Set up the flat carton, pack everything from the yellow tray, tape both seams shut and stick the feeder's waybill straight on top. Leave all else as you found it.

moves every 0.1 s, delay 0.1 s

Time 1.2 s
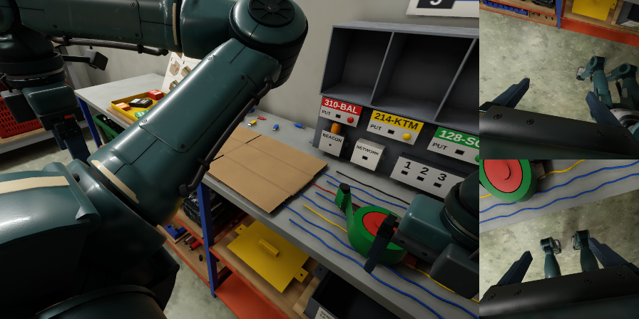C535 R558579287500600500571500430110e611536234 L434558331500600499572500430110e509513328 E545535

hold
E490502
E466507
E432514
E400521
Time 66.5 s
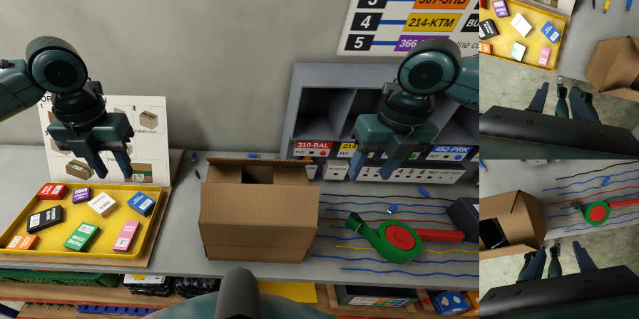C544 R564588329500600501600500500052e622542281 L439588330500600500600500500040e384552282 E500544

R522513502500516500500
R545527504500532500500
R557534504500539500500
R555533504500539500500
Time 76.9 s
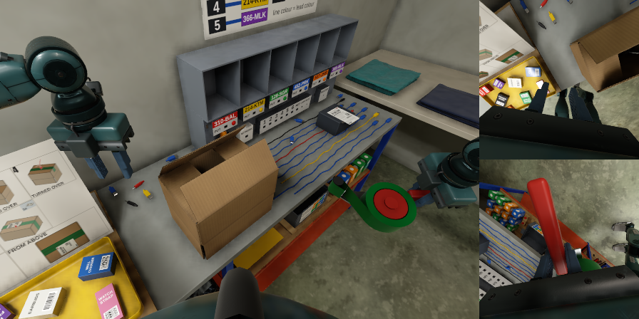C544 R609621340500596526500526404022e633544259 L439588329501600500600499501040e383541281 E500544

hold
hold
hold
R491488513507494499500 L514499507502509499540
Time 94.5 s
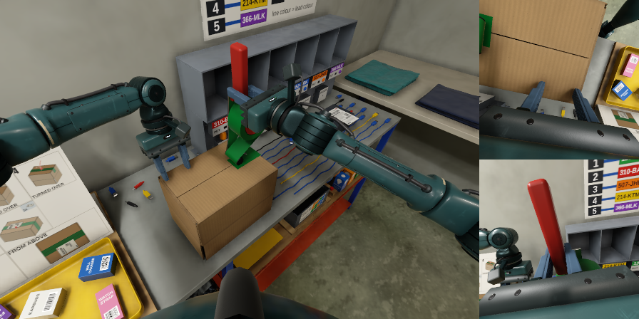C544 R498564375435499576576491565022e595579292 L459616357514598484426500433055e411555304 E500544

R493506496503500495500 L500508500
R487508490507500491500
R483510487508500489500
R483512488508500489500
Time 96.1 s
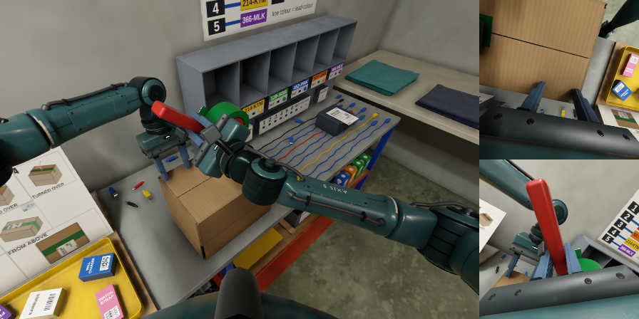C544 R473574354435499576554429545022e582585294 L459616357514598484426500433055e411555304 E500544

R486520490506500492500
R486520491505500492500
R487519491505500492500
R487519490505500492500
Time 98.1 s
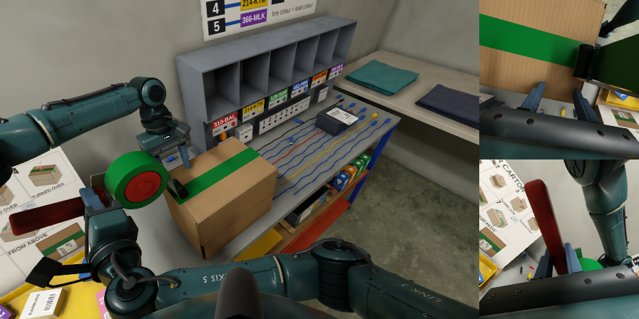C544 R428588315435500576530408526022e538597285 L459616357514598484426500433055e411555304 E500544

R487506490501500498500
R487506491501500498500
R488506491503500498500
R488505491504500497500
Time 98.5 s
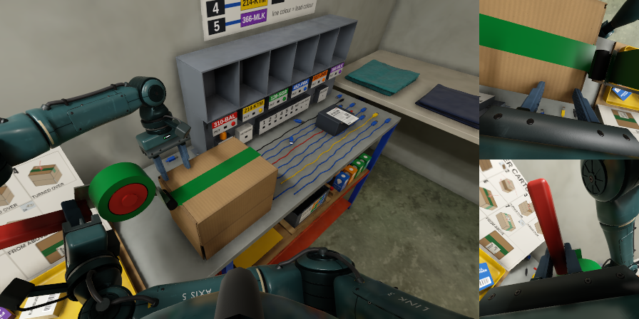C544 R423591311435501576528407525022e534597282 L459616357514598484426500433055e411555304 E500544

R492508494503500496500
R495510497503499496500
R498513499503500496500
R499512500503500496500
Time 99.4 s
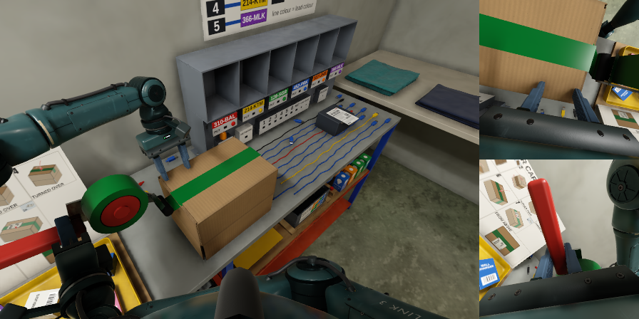C544 R420597308435500576522404519022e530598279 L459616357514598484426500433055e411555304 E500544

R501500503
R503500504
R504500505
R504500505
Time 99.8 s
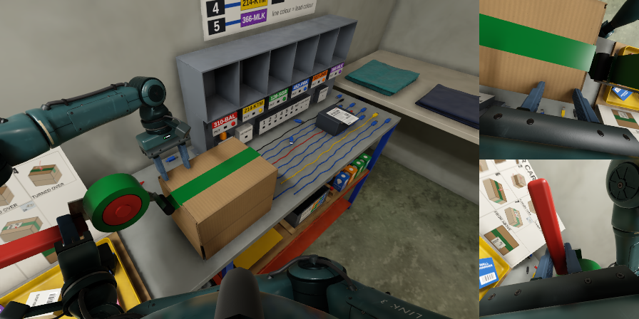C544 R421597308435500576522404519022e531598280 L459616357514598484426500433055e411555304 E500544

R504500505
R504500504
R504499504
R504499505
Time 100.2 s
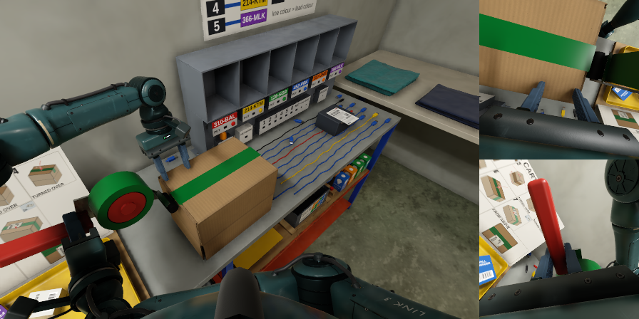C544 R423597310435500576522404519022e533598280 L459616357514598484426500433055e411555304 E500544

R504500505e504497505
R500500501e499500500
hold
R499501500
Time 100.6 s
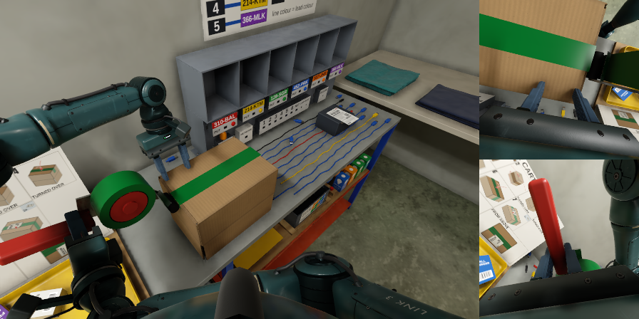C544 R423597310435500576522405520022e534598281 L459616357514598484426500433055e411555304 E500544

hold
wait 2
R501501503501500500500
R502503504
R503507503
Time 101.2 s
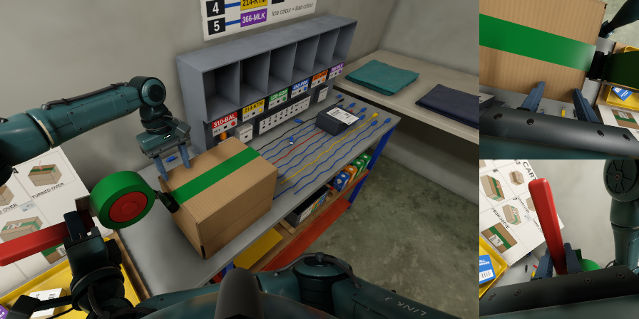C544 R423597310435500576523405519022e534598281 L459616357514598484426500433055e411555304 E500544

R503513503
R502516503
R503515504
R505508506500500501500
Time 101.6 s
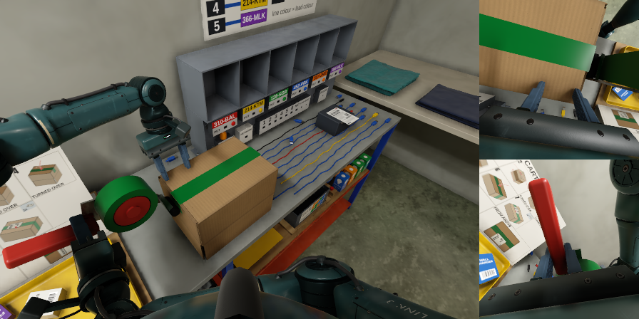C544 R423602310434500575523405520022e534599279 L459616357514598484426500433055e411555304 E500544

R509501509497500504500
R513489513493501508500
R516481516490501511500
R517476517489500513500e516499508
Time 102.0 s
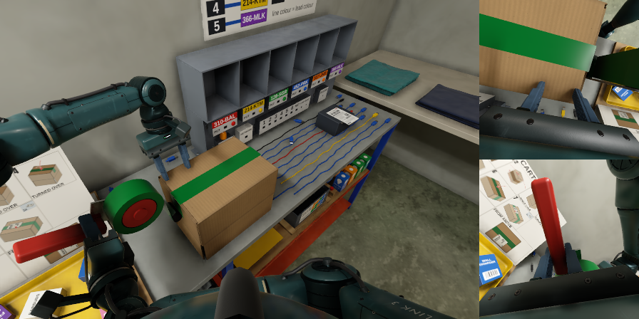C544 R426602313434500575531409526023e538600280 L459616357514598484426500433055e411555304 E500544

R517475517488500514500e516499508
R517474516488501514500e514499505
R516475515488500514500e513500503
R517477516488500516500e514502502
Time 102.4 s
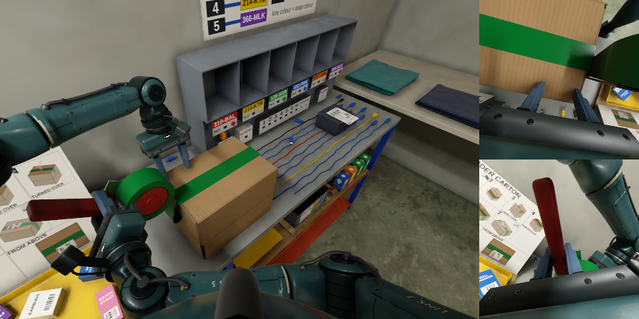C544 R433592319435500576549424542023e544600282 L459616357514598484426500433055e411555303 E500544

R517480516488500516500e513503501
R511487511492500510500e508502500
Re502500500 L500508499
hold
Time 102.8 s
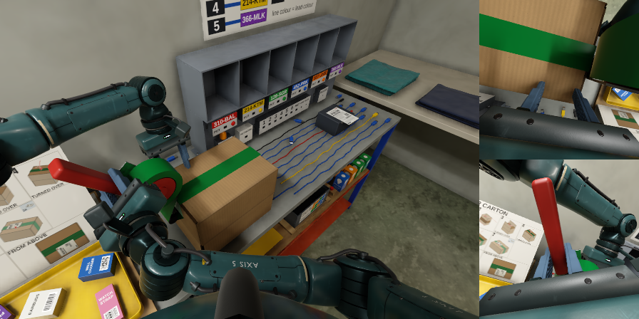C544 R440583325434500575563444554023e549601282 L459616357514598484426500433055e411555303 E500544

hold
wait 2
R500501500
hold
hold
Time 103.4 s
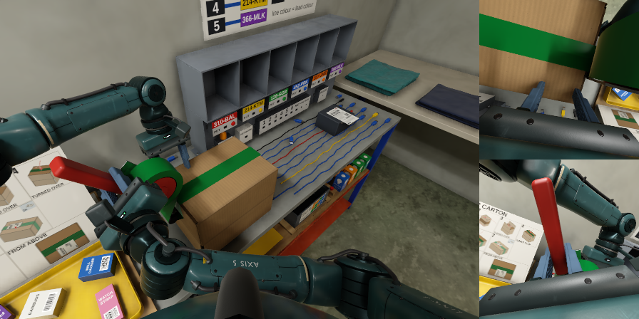C544 R440584324435499576563444554023e549601282 L459616357514598484426500433055e411555303 E500544

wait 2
R502499503501500499500
R503499504
R504499505501500498500
R503500504502500498500
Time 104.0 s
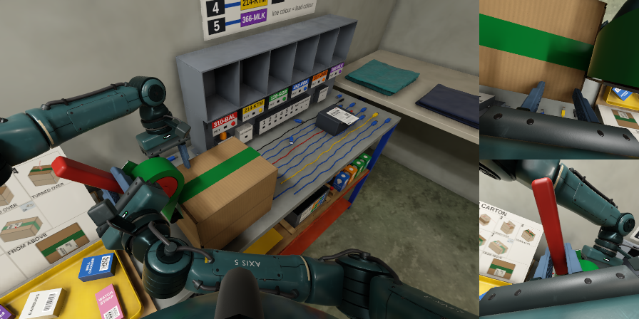C544 R441584325434500576562443554023e550601283 L459616357514598484426500433055e411555303 E500544

R504499504502500498500
R500500501501500499500
hold
hold
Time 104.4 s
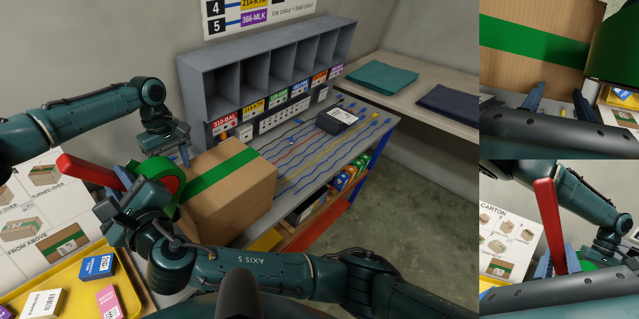C544 R441583326434500575562443554023e550601283 L459616357514598484426500433055e411555303 E500544

hold
hold
hold
R497500498502501499500 L498486498
R494501496502501498500 L495465495498499500500
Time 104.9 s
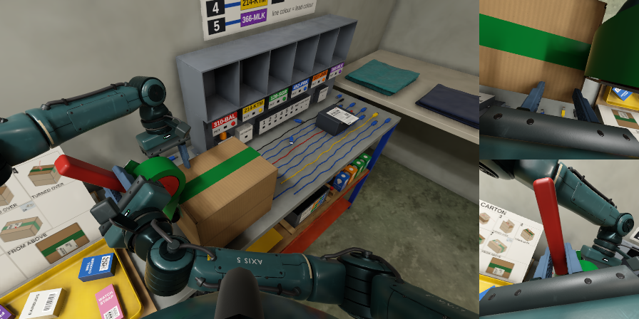C544 R441583325435500576562442553023e550601282 L459614356514598483426499433056e410554303 E500544

R492501493502500498500 L486453489499490498500
R492500492502500498500 L477457481499479497500
R492501493502500498500 L470461477499473497500e455485470
R492501493502500498500 L468462476499473497500e457484467
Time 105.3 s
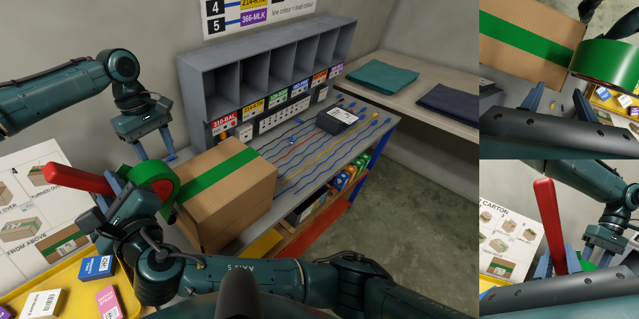C544 R438584322435500576561440552023e547601281 L452598351520597486440500420056e401549299 E500544

R492501493502500498500 L467463476498473497500
R492501492502500497500 L467463476498472497500
R491498493503500496500 L467463476499472496500
R490494491504500495500 L467463476499473496500
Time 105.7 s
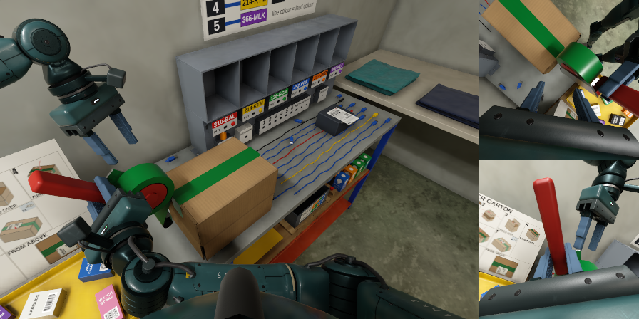C544 R434585319435500576558436550023e543601280 L437580339529596496481502402056e381542280 E500544

R489490490506500493500 L466463475498473497500
R488487489508500491500 L467464476498473497500
R488480490512500487500 L471472480498473498500
R492475493513500485500e487482516 L475482485498473499500
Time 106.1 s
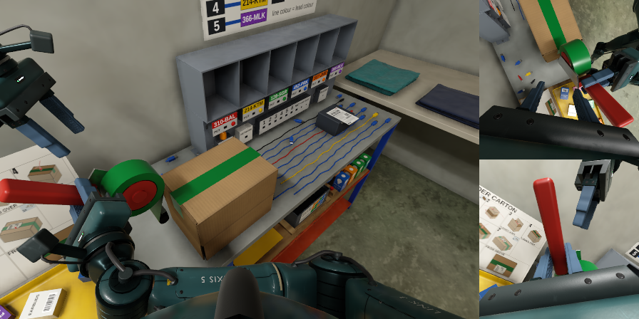C544 R429579315435500576549424542023e537598282 L423566330533594507521500402056e372539263 E500544

R506476505e502485518 L482495491498473500500
R522481519499500498500e518492517 L487504496499472500500
R535485531493501503500e530497515 L490509499499472501500
R540486535492501505500e535497513 L490510498498473501500
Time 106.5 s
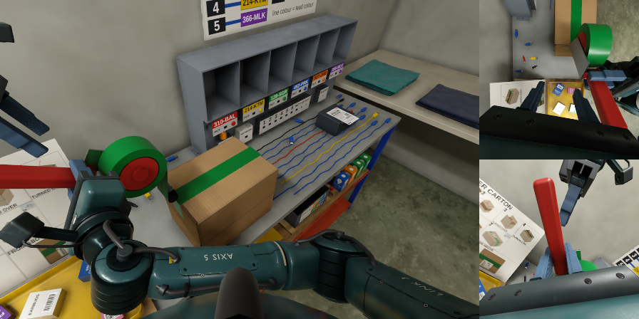C544 R436570321435503576545421541023e542593289 L417566327528594518558499419056e369539254 E500544

R542487535491501506500e537496511 L489509497498473501500
R542488535491501506500e537495510 L489509497498473502500
R542488535491501506500e536492509 L489509497498472502500
R541487536491502506500e536490509 L489509498498472501500
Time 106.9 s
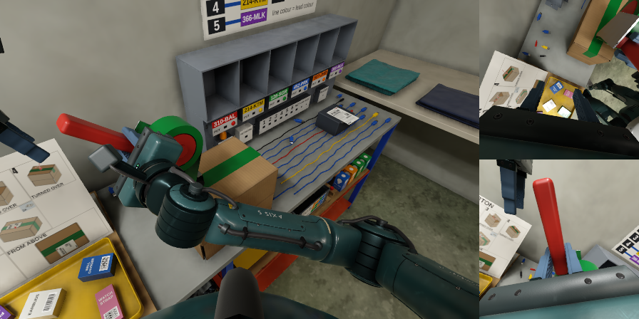C544 R454566336436508576553432552023e558592293 L412570326517596524585498448056e368539250 E500544

R541487535491502506500e535488508 L489510497498473501500
R541488535491502505500e535487506 L489510496498473501500
R542488535491501505500e535485505 L489509496498473501500
R542488535491501506500e534483505 L489508496499474501500
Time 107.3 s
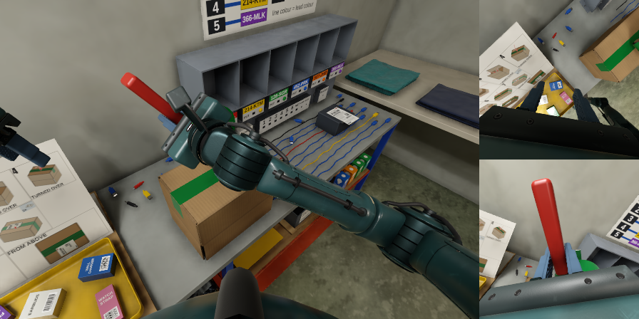C544 R469562349436513576559444559023e569588295 L408574325507596526598498481056e368539248 E500544

R542489535491502506500e533482504 L493506497499484501500
R542490535490503506500e530481502 L498502499500494501500
R542493535488504507500e527482500 L500500500
R543498535486505508500 L500500500500500500500
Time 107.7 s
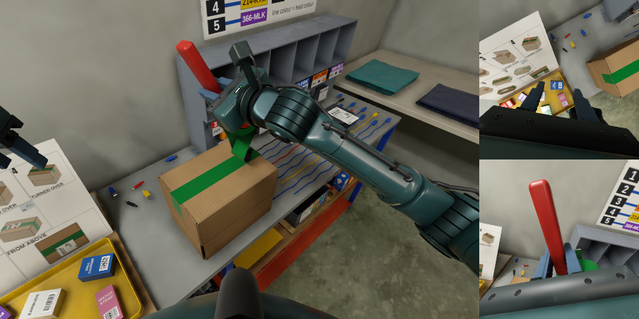C544 R489557366437519575566463565022e586579297 L406575324500596527600500500056e368539247 E500544

R544500535485506508500
R544500535484506508500
R544500535484506508500
R544501534484506508500
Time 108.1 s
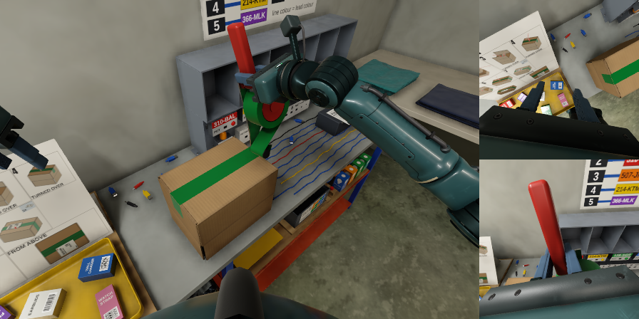C544 R507558381440529574575488565022e594572296 L405576324500596526600500500056e368539247 E500544

R544500534484506508500
R543500534484506508500
R543500534484506508500
R540500532485506508500
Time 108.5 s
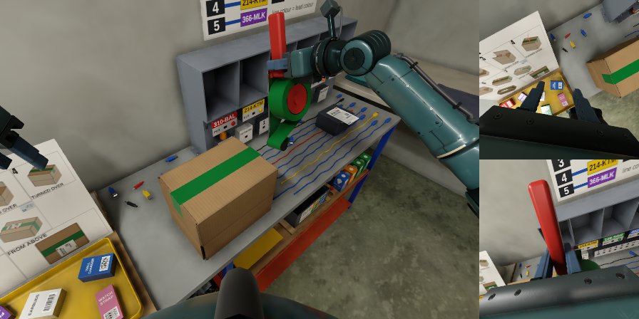C544 R523558394441538571579511560022e596567298 L405576324500596526600500500056e368539247 E500544

R525499520491504505500
R509499506
R500499499499500500500
hold
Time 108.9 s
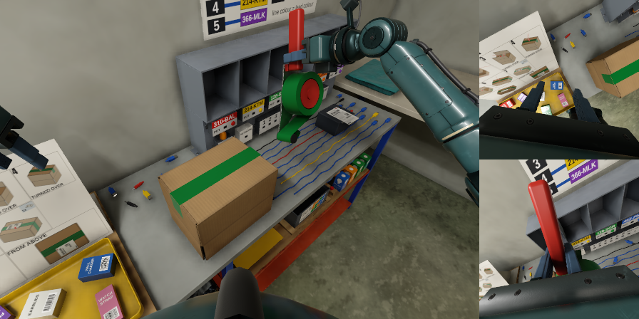C544 R532558401442542569581522555022e594563300 L405576324500596526600500500056e368539247 E500544

hold
R500499500500500500500
R500499499
R506506494496505502500
R518517484491514505500
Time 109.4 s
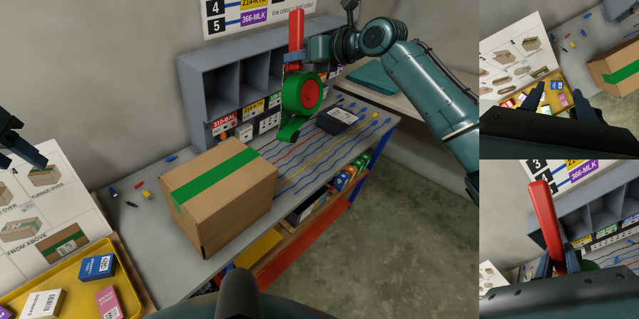C544 R532558401441542569581523554022e595564299 L405576324500596526600499500056e368539247 E500544

R526526476487520507500
R528529473485522508500
R527529473485522508500
R527529473485523508500
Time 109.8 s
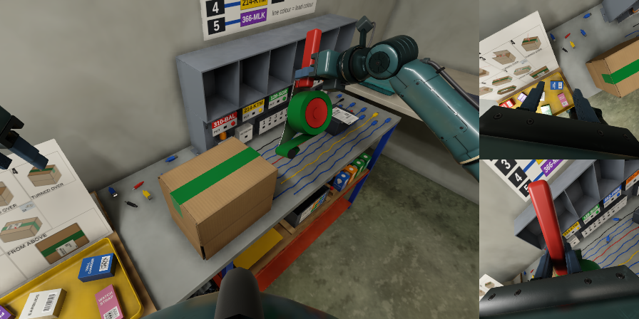C544 R543570392457551575589540524022e605570290 L405575324500596526600499500056e368539247 E500544

R528530472485523508500
R528530472485523508500
R528530472484523508500
R528529471484523508500
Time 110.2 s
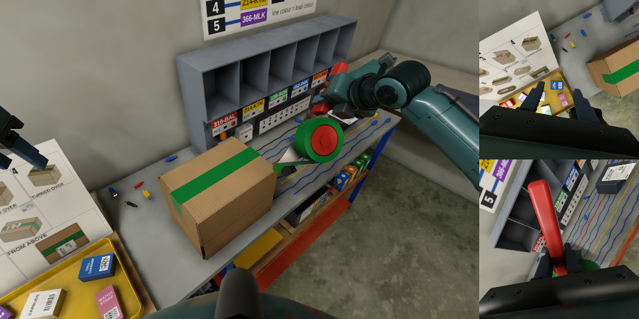C544 R554582380475563574585551485022e610575282 L405576324500596526600499500056e368539247 E500544

R528529471485522508500e512504483
R527530470485522508500e512503483
R527530470484523508500e510503484
R526529470484523508500
